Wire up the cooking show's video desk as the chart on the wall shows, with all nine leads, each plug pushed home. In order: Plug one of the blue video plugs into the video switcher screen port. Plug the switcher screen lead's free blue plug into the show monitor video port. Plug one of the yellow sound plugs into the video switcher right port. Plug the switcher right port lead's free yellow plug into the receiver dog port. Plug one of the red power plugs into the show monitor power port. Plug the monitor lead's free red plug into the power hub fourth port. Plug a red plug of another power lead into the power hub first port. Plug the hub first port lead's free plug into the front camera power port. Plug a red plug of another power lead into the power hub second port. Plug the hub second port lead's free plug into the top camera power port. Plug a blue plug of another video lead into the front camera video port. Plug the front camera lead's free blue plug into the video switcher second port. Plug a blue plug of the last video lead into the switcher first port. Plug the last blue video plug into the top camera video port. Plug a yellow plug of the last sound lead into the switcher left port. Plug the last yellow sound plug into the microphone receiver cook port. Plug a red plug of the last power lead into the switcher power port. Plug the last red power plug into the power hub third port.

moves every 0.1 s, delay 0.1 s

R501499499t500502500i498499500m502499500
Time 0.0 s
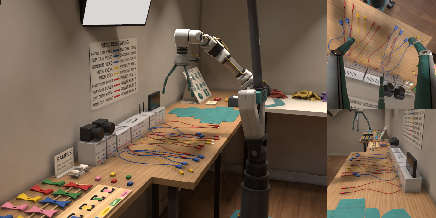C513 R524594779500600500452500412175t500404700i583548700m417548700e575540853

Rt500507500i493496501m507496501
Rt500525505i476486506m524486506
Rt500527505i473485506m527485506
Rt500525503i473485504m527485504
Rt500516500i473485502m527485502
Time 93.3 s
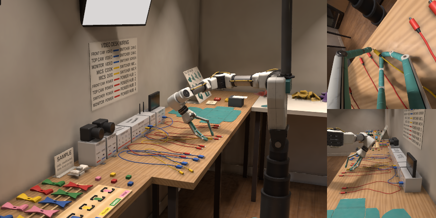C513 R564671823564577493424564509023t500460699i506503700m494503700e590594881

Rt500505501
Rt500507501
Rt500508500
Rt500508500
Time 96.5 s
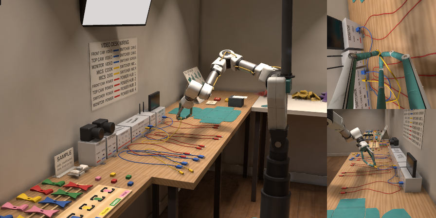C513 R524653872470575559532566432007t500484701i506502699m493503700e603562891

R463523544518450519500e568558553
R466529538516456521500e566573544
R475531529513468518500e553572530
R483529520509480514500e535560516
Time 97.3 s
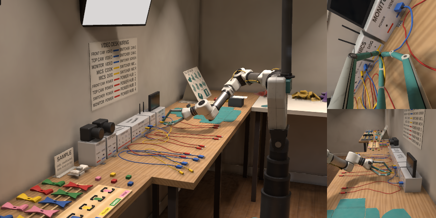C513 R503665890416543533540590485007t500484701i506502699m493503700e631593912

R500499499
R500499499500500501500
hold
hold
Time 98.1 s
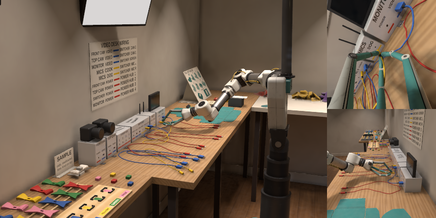C513 R502665891415541533539591485007t500484701i506502699m493503700e631594912

R492500503501499503500e502515499
R494499502e501510499
R497499501501500502500e502507500
R498498500
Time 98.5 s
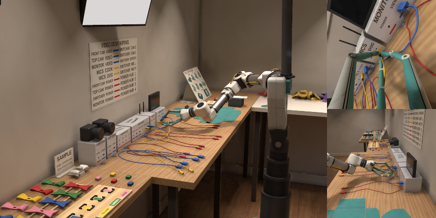C513 R499665892414539532536592486007t500484701i506502699m493503700e631598911

hold
hold
hold
R500500498
R498501498
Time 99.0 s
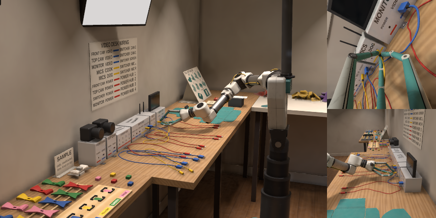C513 R499665892413538533535593487007t500484701i506502699m493503700e631598911

R497501498
R496501499
R496501499
R496501499
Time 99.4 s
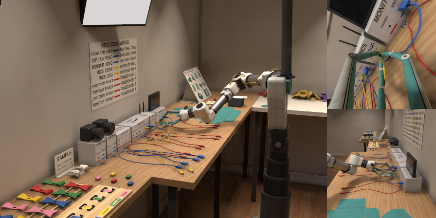C513 R498666892413538533535593487007t500484701i506502699m493503700e630599911

R497499499
R498497500
hold
R500496500
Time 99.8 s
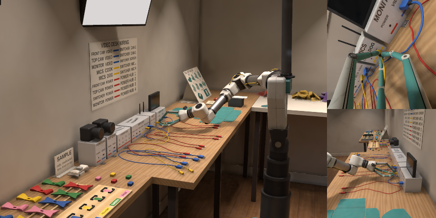C513 R497666892413538533535593487007t500484701i506502699m493503700e629599910

hold
hold
hold
Rt500507498i494498497m507498497
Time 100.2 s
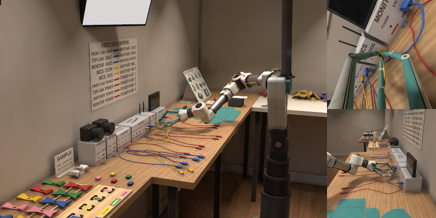C513 R496666893413538533535593487007t500485701i506502699m493503699e629599910

Rt500511497i492498497m511497496
Rt500511496i490497496m511497496
Rt500511496i490496496
R500499499t500511496i490494496m509493496
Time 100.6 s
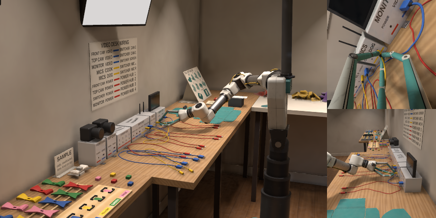C513 R496666893413538533535593487005t500487700i504504699m495506699e629599910

Ri491493496m508491496
hold
hold
hold
R501498500t500502500i493492495
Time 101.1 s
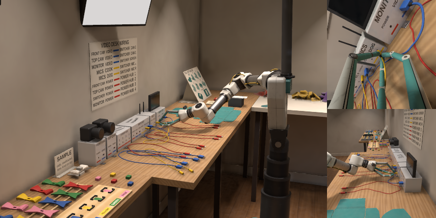C513 R496666893413538533535593487005t500488700i504504699m494506699e629599910

R501498501t500503500i489489492
R500497502t500506499i487487491
R498498502t500511497i484487490m508494497
R497498501t500515495i482488489m507494496
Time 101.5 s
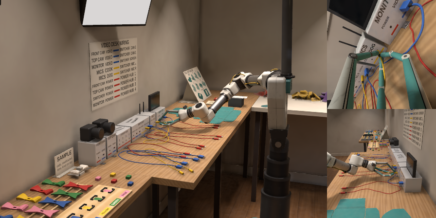C513 R496666893413538533535593487004t500484701i503500697m494503699e629599910

R496499501t500519493i481488489m506494497
Rt500501499i502504502
hold
Ri509506506
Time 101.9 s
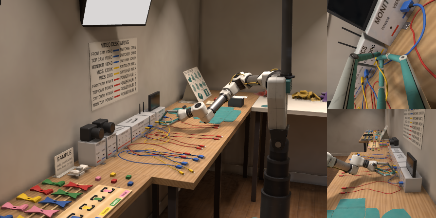C513 R495666894413538533535593487004t500490699i492494690m495503699e629599910

hold
Ri507506505
Rt500501500
Rt500492500i516511508m495502501
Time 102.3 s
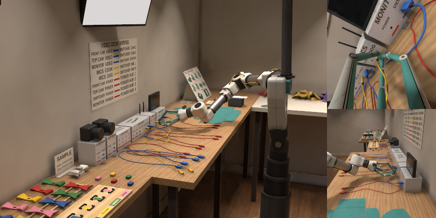C513 R495666894413538533535593487004t500488699i494494692m496504699e629599910

hold
hold
Rm495500500
Rm494499500
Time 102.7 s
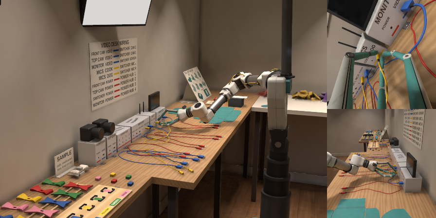C513 R495666894413538533535593487014t500480699i509505699m492506699e629599910

Rm493499501
hold
Rm498499501
Rm503499501
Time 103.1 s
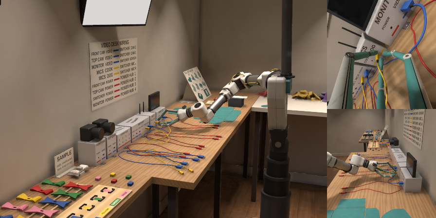C513 R495666894413538533535593487017t500480699i510505699m487505700e629599910

Rm506499500
Rm509500499
Rm508500498
Rm504500498
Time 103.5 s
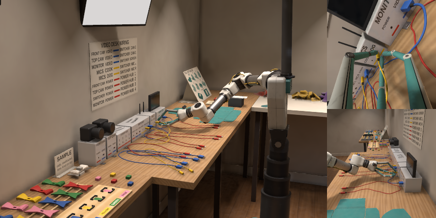C513 R495666894413538533535593487013t500480699i510505699m494506700e629599910

Rm498499499
Rm495500500
Rm495500501
hold
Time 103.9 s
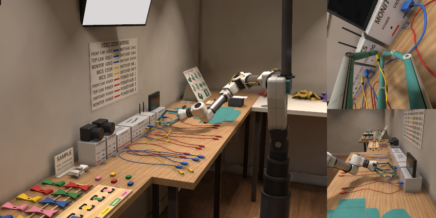C513 R495666894413538533535593487014t500480699i510505699m493506699e629599910

Rm497500501
Rm496499501
Rm496499501
Rm497499501
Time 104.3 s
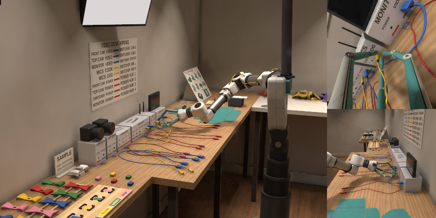C513 R495666894413538533535593487016t500480699i510505699m489505700e629599910

Rm499500501
Rm501500500
Rm504500499
Rm506500498
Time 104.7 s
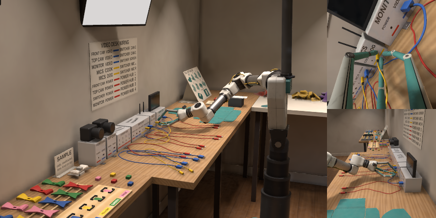C513 R495666894413538533535593487016t500480699i510505699m489506700e629599910

Rm506499497
Rm503499498
Rm498499500
Rm496500502
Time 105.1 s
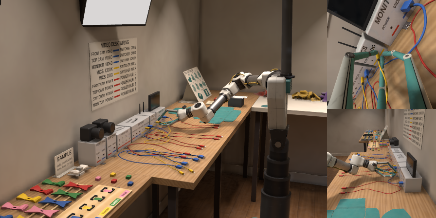C513 R495666894413538533535593487013t500480699i510505699m495505698e629599910

hold
Rm497500501
Rm497500501
hold
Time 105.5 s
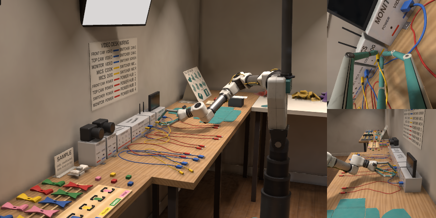C513 R495666894413538533535593487015t500480699i510505699m491506700e629599910

hold
Rm499499500
Rm501499499
Rm502498498
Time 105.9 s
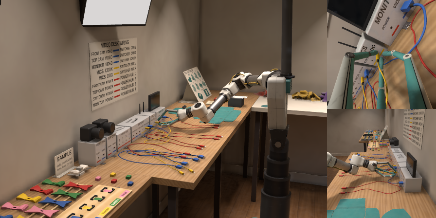C513 R495666894413538533535593487016t500480699i510505699m489506700e629599910

R500500498m503498498
Rm502499499
R500501498m501500500
R500500498m499502502
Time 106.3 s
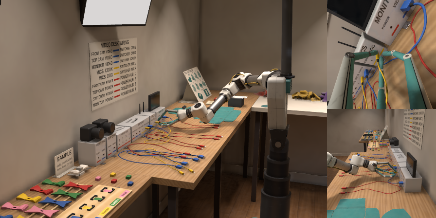C513 R495666894413538533535593487014t500480699i510505699m492504698e628599910

Rm498502502
Rm499501501
Rm500499500
hold
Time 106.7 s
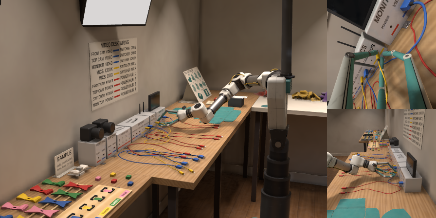C513 R495666893413538533535593487015t500480699i510505699m491506700e628599910

hold
hold
R500499497
hold
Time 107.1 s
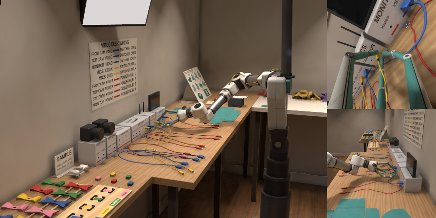C513 R495666893413538533535593487015t500480699i510505699m491506700e628599910

R499499496
R499499496
R499498496
R499498496
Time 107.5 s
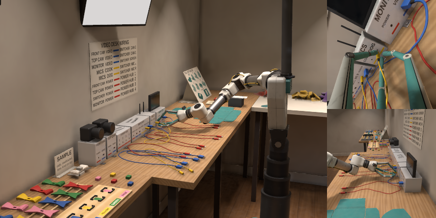C513 R495667893413538533535593487015t500480699i510505699m491506700e628600910

R499498496
R499498496
hold
hold
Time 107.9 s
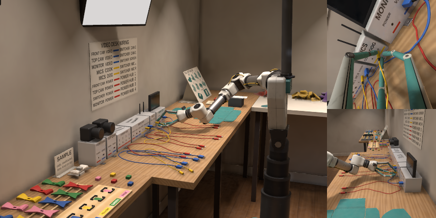C513 R494667892413538533535593487015t500480699i510505699m491506700e627600909

hold
hold
Rt500504500
hold
